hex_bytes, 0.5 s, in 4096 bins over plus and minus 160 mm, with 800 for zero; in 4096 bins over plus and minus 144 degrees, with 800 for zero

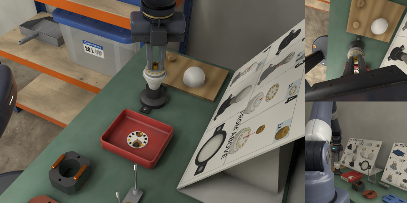R 21 430 564, 0 100 0, 100 0 7, 14. Camera 547, 2 70 71, 100 -3 0

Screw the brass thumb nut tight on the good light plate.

8018008007FE7FDB4DEA1
